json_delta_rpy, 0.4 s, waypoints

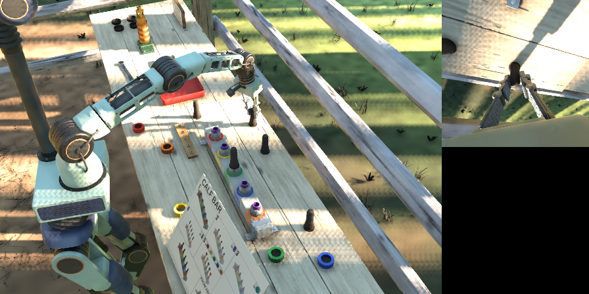R 676 370 68, 16 13 -98, -61 79 0, 24. Base. Camera 309 -1188 1268, 11 75 -65, 98 -19 -5

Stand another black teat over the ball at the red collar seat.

{"arm": {"position": {"x": -96.4, "y": -61.5, "z": 96.0}}}
